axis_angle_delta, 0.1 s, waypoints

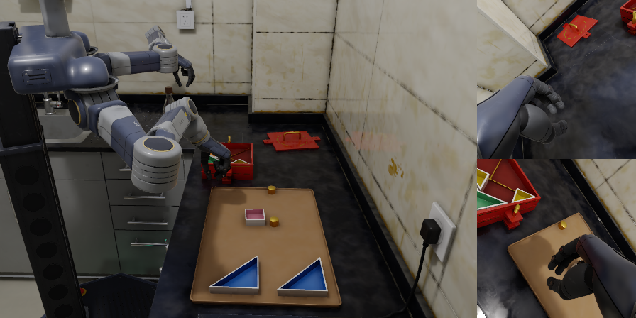R 385 -217 112, -11 0 -99, 99 -2 -11, 9, tips 14 35 124, 24 59 125, 6 59 126, -10 40 66, -22 39 59. L 514 480 202, 0 0 -100, -90 43 0, 18, tips 15 -31 124, 23 -64 126, 6 -64 125, -10 -40 66, -21 -39 60. Base. Camera 26 -1188 684, 37 81 -45, 91 -41 0

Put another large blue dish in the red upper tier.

right position: -2.4 -8.8 0.0; rotation: 0.00 0.23 -0.97 6.2; gripper: 0.9; thumb: 0.0 0.1 0.0; middle: 0.0 0.0 0.0; ring: 0.0 0.0 0.0; little: 0.0 0.0 0.0
left position: 0.0 0.0 0.0; rotation: 0.52 0.85 0.00 0.4; gripper: 1.8; thumb: 0.0 0.0 0.0; index: 0.0 0.0 0.0; middle: 0.0 0.0 0.0; ring: 0.0 0.0 -0.1; little: 0.0 0.0 0.0
base: 0.0 0.0 0.0
